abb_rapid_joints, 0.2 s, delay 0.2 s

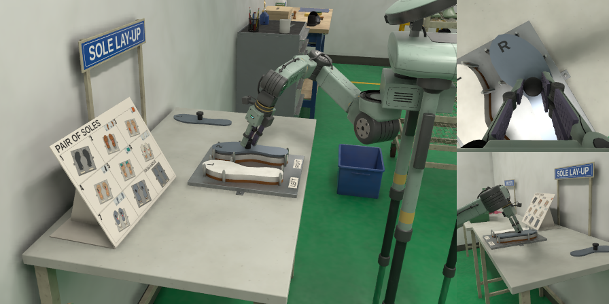R joints 53 110 -74 128 92 -97 -75, 648 48 86, 36 -20 -91, -48 -88 1, 30. Torso joints 596. Base. Camera 353 1550 712, 22 -89 -40, -97 -24 1
MoveAbsJ [53.1,109.8,-73.7,128.3,92.3,-97.0,-74.7], vmax, fine, tool0;
g_MoveTo 29.7;
Set_torso [595.9];
Set_base [0.0,0.0,0.0];

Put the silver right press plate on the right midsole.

MoveAbsJ [52.9,109.3,-74.5,128.6,91.4,-96.7,-74.3], vmax, fine, tool0;
g_MoveTo 19.0;
